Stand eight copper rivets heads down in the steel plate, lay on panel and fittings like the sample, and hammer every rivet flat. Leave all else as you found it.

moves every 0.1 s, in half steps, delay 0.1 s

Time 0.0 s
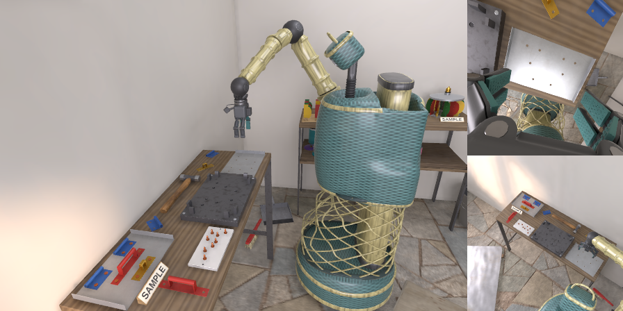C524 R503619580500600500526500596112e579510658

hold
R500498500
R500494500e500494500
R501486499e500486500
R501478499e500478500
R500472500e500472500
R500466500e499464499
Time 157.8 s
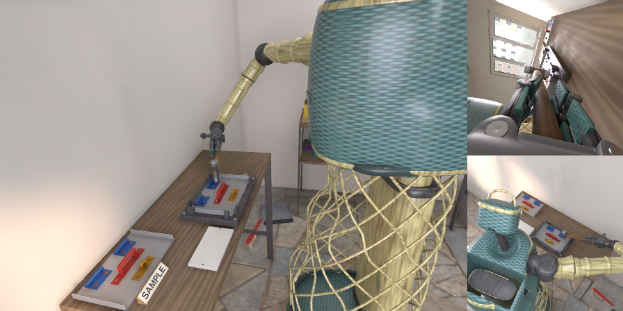C524 R465637576498516401501599516028e542535647

R498378490467500501500e542484516
R498384496462500501500e535494512
R500420500470500500500e520498507
R501478501487500499500
R501610508533500499500
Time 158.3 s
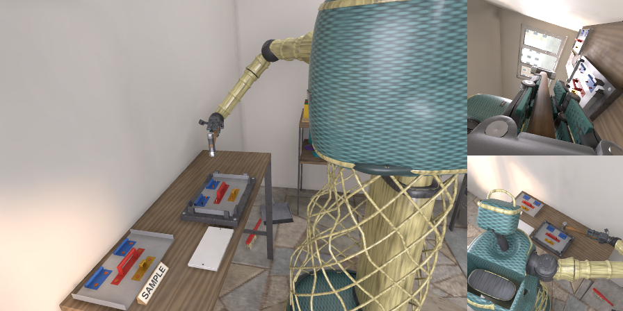C524 R465611574498493400500600493025e551531650

R501730517571500498500
R503668508549500498500
R502512491496498499500e496508496
R505428486480500498500e532488512
R503392484473500500500e539478516
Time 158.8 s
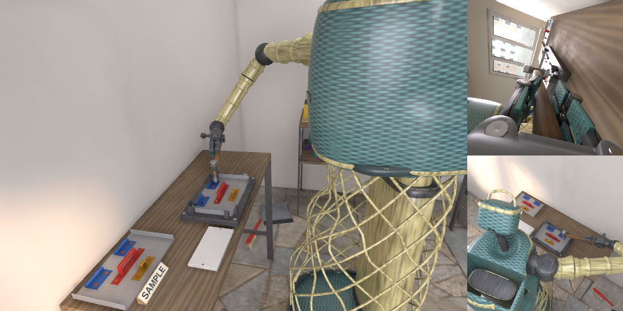C524 R465637576498517402501598517028e542535647

R501380490467500501500e539484516
R497384495463500502500e532490512
R499418499470500500500e520498507
R501468501
R502596510525500498500
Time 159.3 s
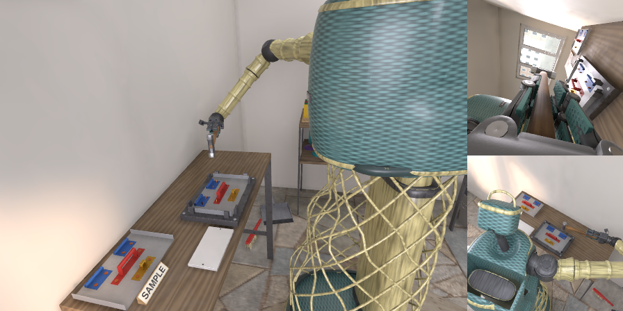C524 R465611574498493400500600493025e551531650

R501728517569500497500
R502684510554498500500
R501522493497498500500
R505434486480502498500
R503394484475500502500
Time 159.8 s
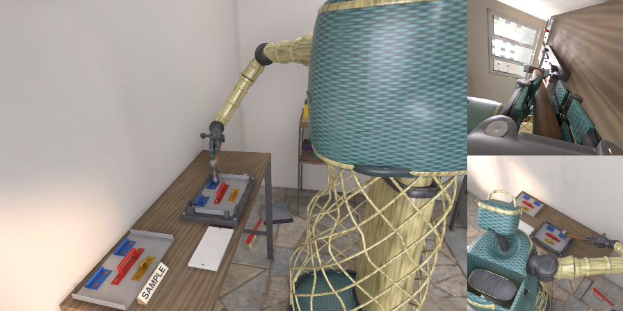C524 R465638576498517401501599517029e542535647

R501380490469500502500
R500382494462500501500
R500414497467500501500
R500460500
R502582507523500499500e487512494
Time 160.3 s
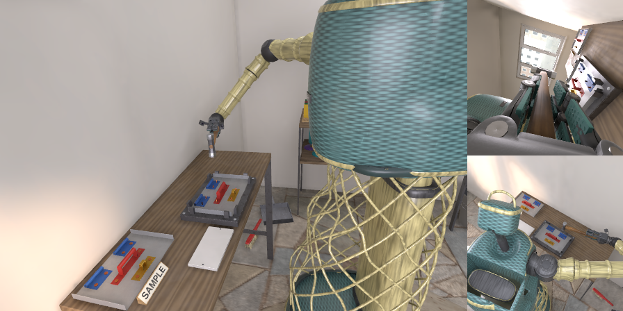C524 R465611574498493400500600493025e550531650

R502720515568500499500e443518477
R502694513555500498500e446516476
R501536496501498499500e485510492
R505474491499500499500e523484510
R504470490e525478511
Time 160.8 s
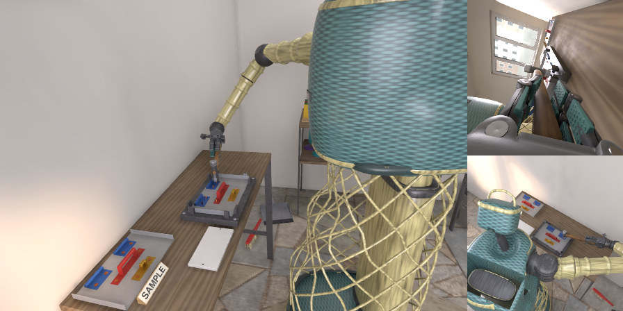C524 R465639576498516401501599516029e542536647

hold
hold
R501494499503500500500
R507454493489500501500
R512408487472502502500
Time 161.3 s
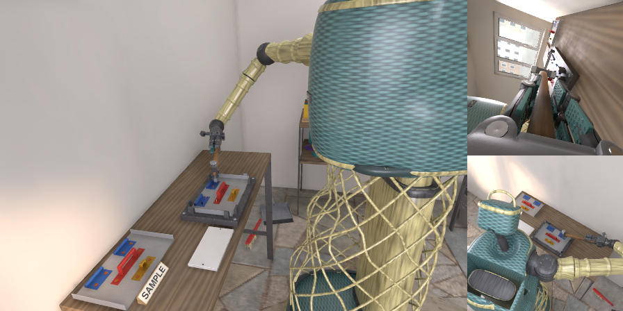C524 R465634575498516401501599516025e544534648

R508378485456500501500
R504392493457500500500
R498428496473500500500
R499492501493500499500
R502624510537500498500
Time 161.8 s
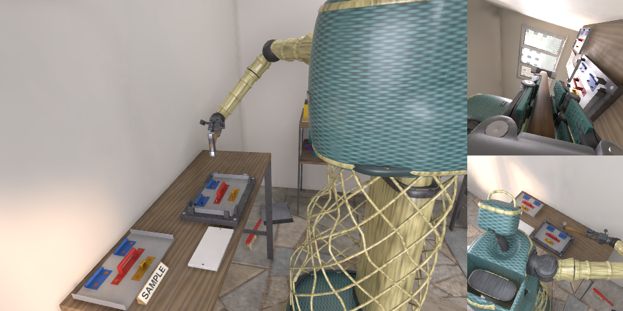C524 R467611573498493400500600493025e552531651

R504732520571500498500
R502654513543498500500e459516483
R501504493493498499500
R505422486480500498500
R505390486473500500500
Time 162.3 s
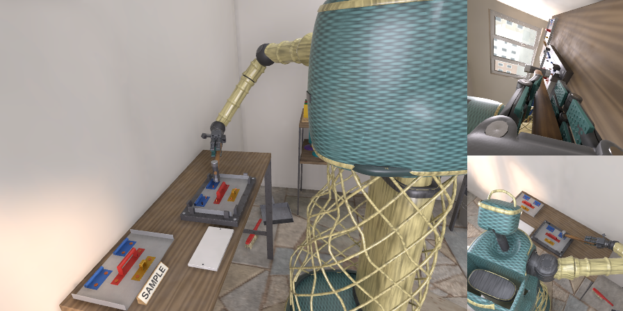C524 R466637575498516401501599516028e543535647

R501380490467500501500
R497386495465500501500
R499422499472500502500
R501478501489500501500
R502612510531500498500
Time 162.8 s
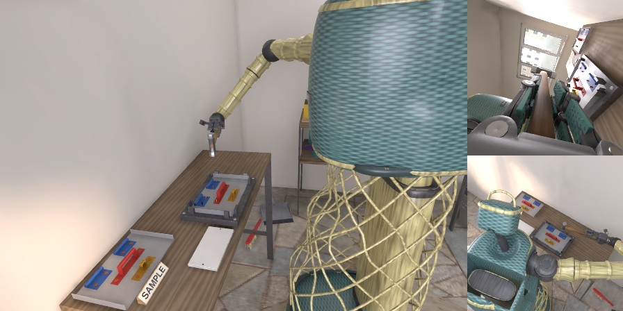C524 R467611573498493400500600493025e552531651

R503732518571500498500e439514475
R504668511e458514481
R502514494496500499500e497508497
R505466488494500498500e528488511
R502474491503500500500e523480510
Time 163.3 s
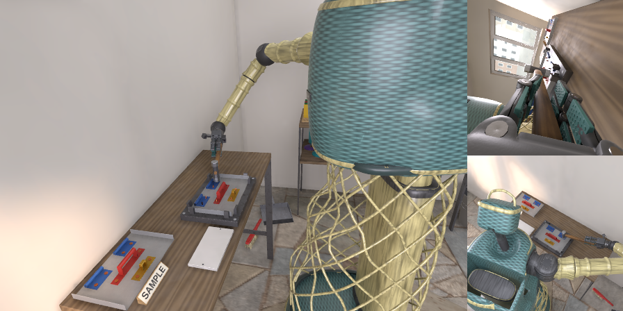C524 R467638575498516401501599516028e543535647

hold
hold
R501454496487500499500
R505408491470502500500
R505376491458500503500
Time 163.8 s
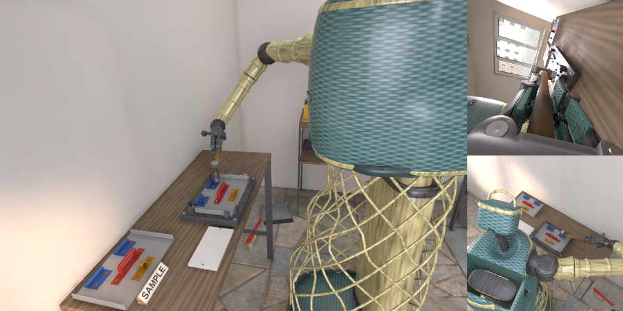C524 R467632574498516401502599516025e546533649

R505392494459500501500
R498428496473500500500
R499490499490500499500
R502624510535500499500
R504734520574500498500e440518477
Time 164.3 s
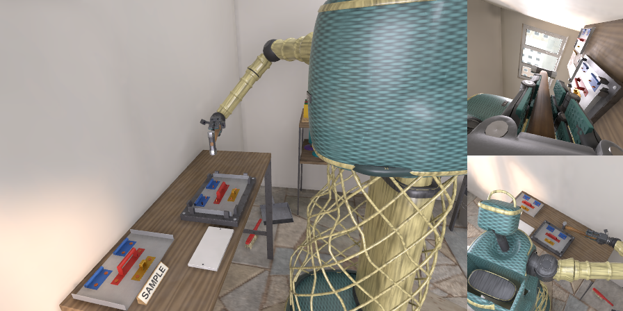C524 R468612573498494400500600494025e552531651

R502654513544500499500
R501502493493500499500
R502416486476500500500
R505386486470500500500
R501378490465500501500
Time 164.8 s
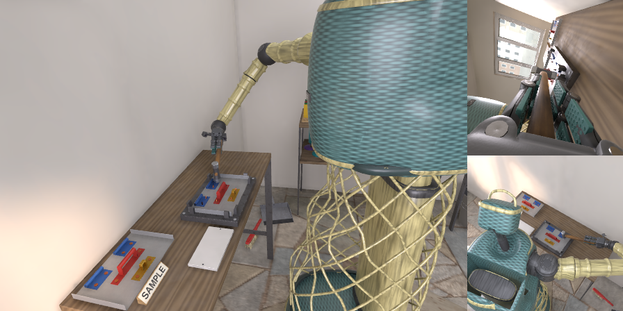C524 R468633574498513401501599513025e546534649

R498388496462500501500
R499424499470500500500
R499480501489500501500
R501610508533500499500
R504732517572500497500e440518477
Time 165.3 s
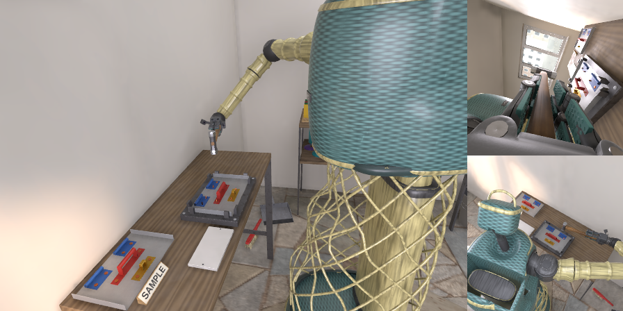C524 R468611573498493400500600493025e552531651

R504668511548500497500e455516482
R501508493493498499500e497508497
R505464488484500500500
R504476493
hold
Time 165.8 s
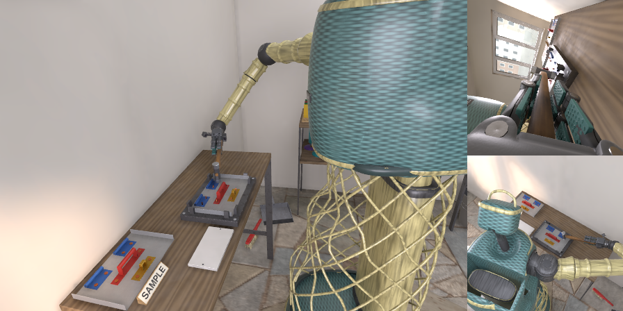C524 R468636575498517401501599517025e545535648

R500494497500500500500
hold
R501494499
R501456496483502498500
R499408489466500499500
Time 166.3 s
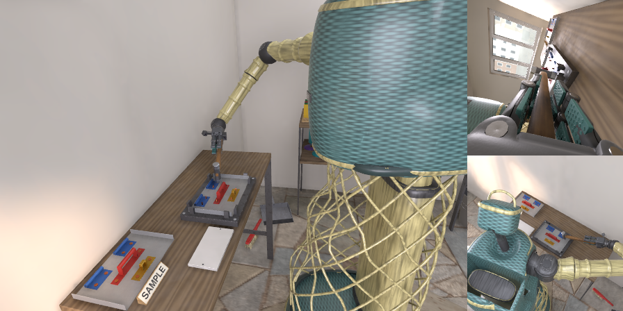C524 R468635574498520402501598520025e547533649

R492396466460500502500
R485424439472500502500
R473450404482500500500
R464460375482498500500
R464472372
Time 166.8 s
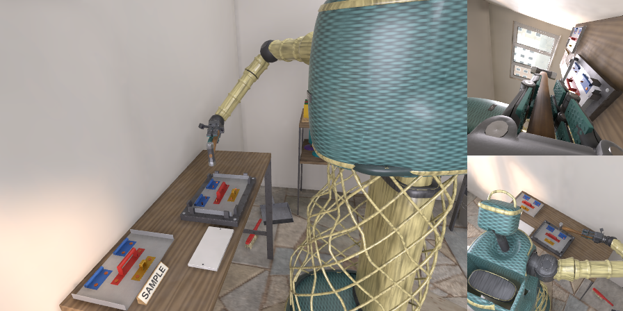C524 R464615562497500400500600500025e547531649

R470484388489498501500
R482488433490498499500
R494496473e485510492
R502606510528498498500e477510487
R505734528574500498500e437508466
